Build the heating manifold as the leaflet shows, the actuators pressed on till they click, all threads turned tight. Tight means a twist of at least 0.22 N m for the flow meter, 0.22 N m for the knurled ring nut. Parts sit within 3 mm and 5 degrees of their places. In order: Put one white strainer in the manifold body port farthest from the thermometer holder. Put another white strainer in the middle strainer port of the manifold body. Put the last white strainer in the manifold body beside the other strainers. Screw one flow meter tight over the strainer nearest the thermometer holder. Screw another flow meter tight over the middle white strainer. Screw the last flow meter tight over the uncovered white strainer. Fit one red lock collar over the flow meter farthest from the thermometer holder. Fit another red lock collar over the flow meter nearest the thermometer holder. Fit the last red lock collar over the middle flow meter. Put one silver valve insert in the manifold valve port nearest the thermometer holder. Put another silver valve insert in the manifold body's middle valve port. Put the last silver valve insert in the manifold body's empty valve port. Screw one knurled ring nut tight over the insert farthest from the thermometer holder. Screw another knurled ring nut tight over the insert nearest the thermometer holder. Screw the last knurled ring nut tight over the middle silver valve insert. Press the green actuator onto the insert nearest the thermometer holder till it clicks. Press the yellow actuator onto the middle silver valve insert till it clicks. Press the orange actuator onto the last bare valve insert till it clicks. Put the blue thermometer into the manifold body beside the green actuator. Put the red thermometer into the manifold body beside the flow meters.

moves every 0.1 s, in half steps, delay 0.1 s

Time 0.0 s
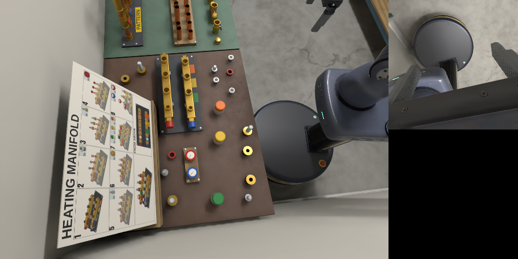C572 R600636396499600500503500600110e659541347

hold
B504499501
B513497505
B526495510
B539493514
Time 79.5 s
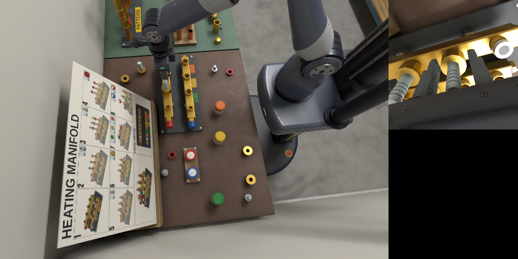C572 R475676363500600499469500595044e539563360

R502498500500390500500
R502498500500392500500
R502500502498390500500
R502500502498394500500
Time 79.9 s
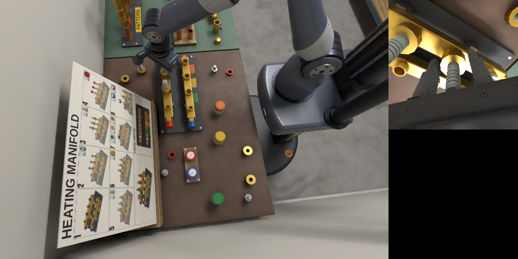C572 R475676363500600500410500543044e539563360

R502498502500408500500
R500498500500428500482
R500498500500460500500
R502500500
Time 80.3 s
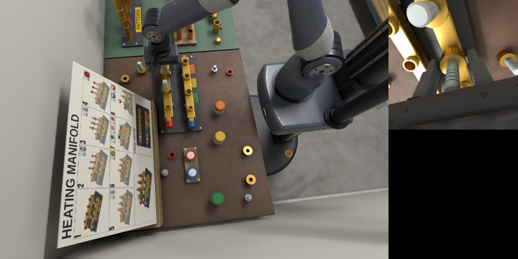C572 R474676363500600500402500483037e539563360

R500498500500498502500
R500498500500508502500
R500498500500546502491
R500498500500586502500
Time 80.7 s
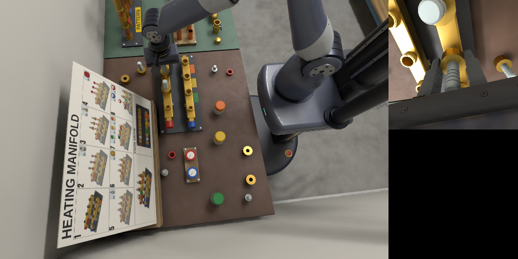C572 R475676364500600500401500486034e539563360

R500498500500606502500
R500498500502608502500
R500498500502608502500
R500498500502608500500
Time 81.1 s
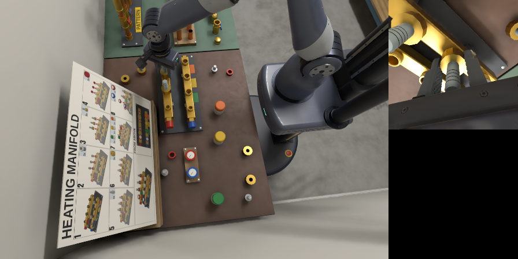C572 R475676364500600499419501559034e539563360

R500498500502608500500
R500498500502608500500
R500498500502608500500
R500498500502610500500
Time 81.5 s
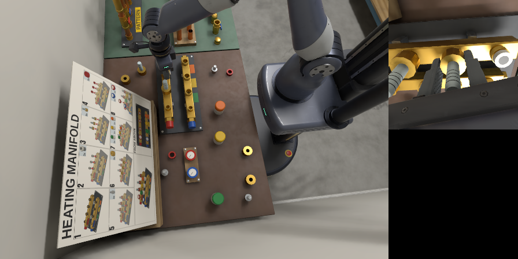C572 R475676364500600499487501599034e539563360

R500498500504608500500
R500498500504610500500
R500498500504608500500
R500498500502608500500
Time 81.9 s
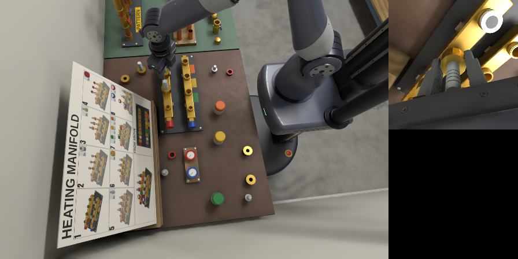C572 R475676364500600499563501578034e539563360

R500498500502608498500
R500498500502608498500
R500498500502610498500
R500498500502610498500
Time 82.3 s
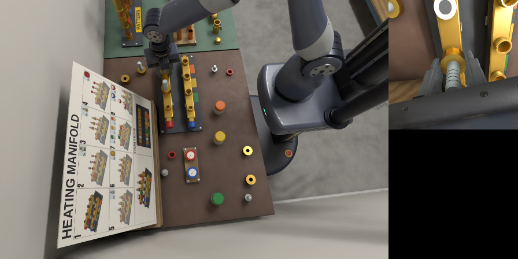C572 R475676364499600499600501508034e539563360

R500498500502610498500
R500498500502608498500
R500498500500608498500
R500498500500604498500
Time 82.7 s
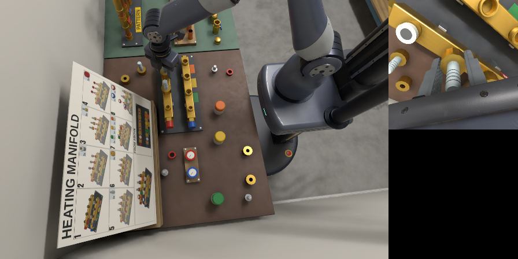C572 R475676364500600500575500433034e539563359

R500498500500592498500
R500498500500572498500
R500498500500540500500
R500498500500514500500
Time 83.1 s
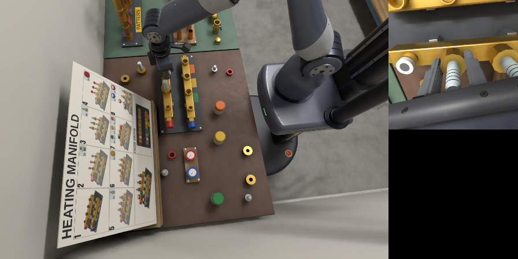C572 R475676364500600500523500403034e539563360

hold
hold
R500498500500500500510
hold
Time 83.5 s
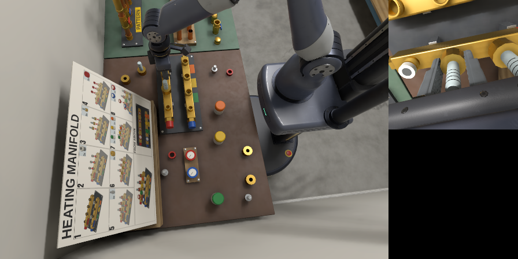C572 R475676364500600500520500402036e539563359

hold
hold
R502500500500474500500
R502500500500432500500
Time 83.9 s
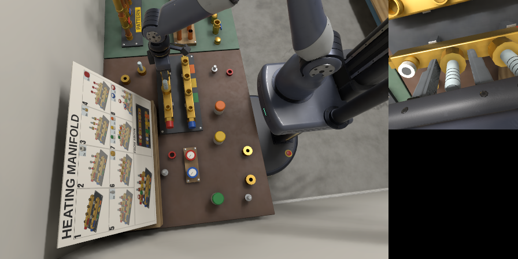C572 R474676363500600500522500402044e539563359

R502500502500402500500
R502498502498392500500
R502498500498392500500
R502498500500390500500
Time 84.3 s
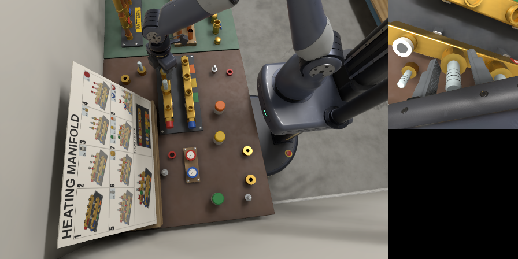C572 R474676364500600500580500440044e539563360

R502500500500390500500
R502498502498392500500
R502498502498394500500
R502498500500390500500
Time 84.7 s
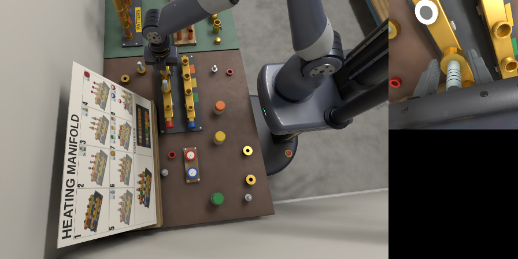C572 R475676364500600500598500517044e539563360

R500500500500390500500
R500500500500392500500
R502498502498390500500
R502498500498392500500
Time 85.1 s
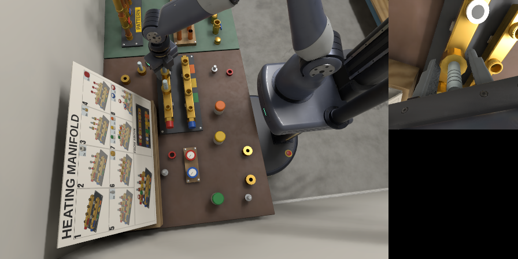C572 R474677363500600500555500583044e539563359

R502498500500390500500
R502500500500390500500
R502498502500390500500
R500498502498390500500
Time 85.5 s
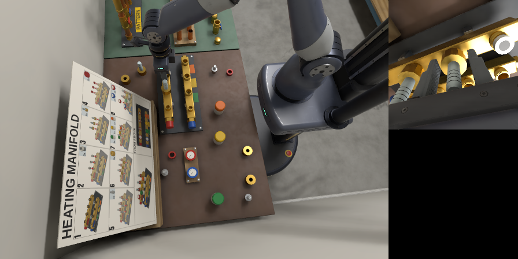C572 R475676363500600500478500597044e539563359

R500498500498392500500
R502500500500390500500
R502500500500392500500
R502498500500390500500
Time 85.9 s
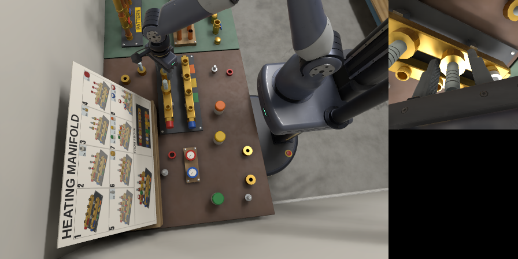C572 R474676363500600500414500550044e539563359

R502498502498400500500
R502498500498420500500
R502500500500446500482
R502500500500474500500
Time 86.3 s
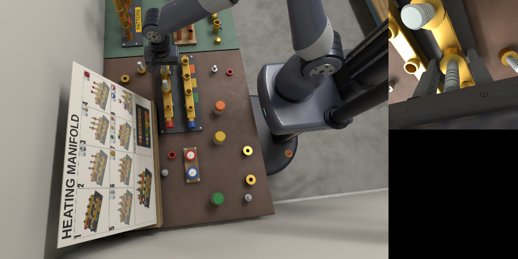C572 R474676363500600499401500486044e539563360

hold
R500498502500500502500
R500498502500524502500
R500498502500570502491
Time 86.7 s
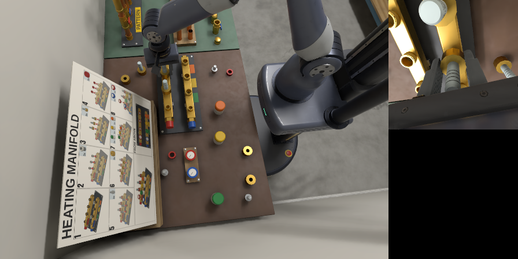C572 R475677363500600499402500482034e539563360

R500498502502600502500
R500498502502610500500
R500498502502614500500
R500498502502612500500
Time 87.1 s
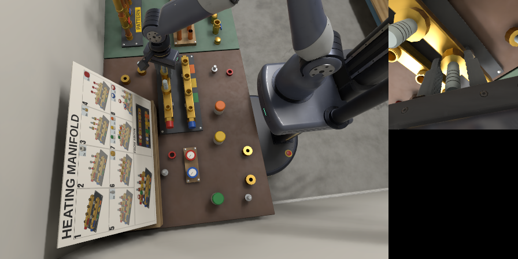C572 R475677363500600499415500552034e539563360

R500498502502610500500
R502498502502612500500
R502498502502612500500
R502498500502612498500
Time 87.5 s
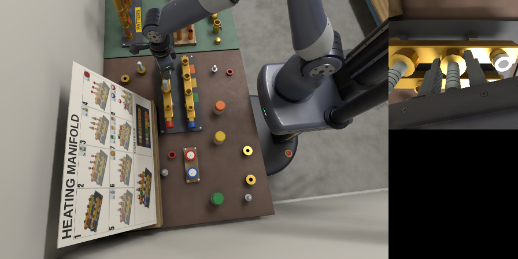C572 R474677363499600499481501598034e539563360

R502498500502610498500
R502498500502612498500
R502498500502614498500
R502498500502612498500
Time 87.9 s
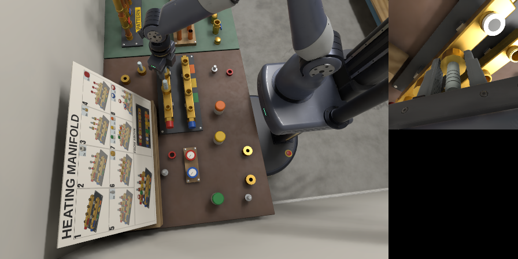C572 R475677364499600499560501580034e539563360

R502498500502612498500
R502498500502612498500
R502498500502610496500
R502498500502612496500
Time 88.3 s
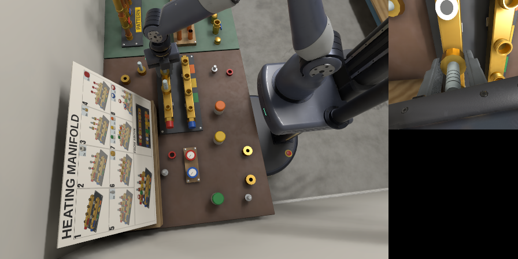C572 R475677364499600499599501510034e539563360

R500498500502606498500
R500498500500596498500
R500498500500580498500
R500498500500562498500
